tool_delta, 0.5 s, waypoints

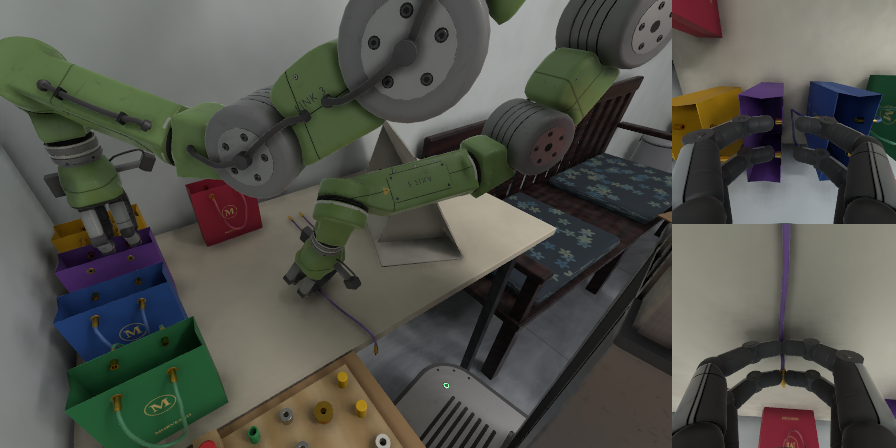R -63 493 469, -27 92 27, -68 1 -73, 0, tips 18 -8 131, 18 4 132, -18 8 130, -18 -10 131. L -364 336 420, 0 100 0, 53 0 -85, 20, tips 19 18 130, 18 -18 131, -18 -18 131, -18 18 131. Base. Camera 509, -1 59 81, 100 2 0

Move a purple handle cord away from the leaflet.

R487495518499505500500t500520484i500472474m500473478r500529477 L500500500500500500499t500500500i500501500m500500500r500500500 B500500500
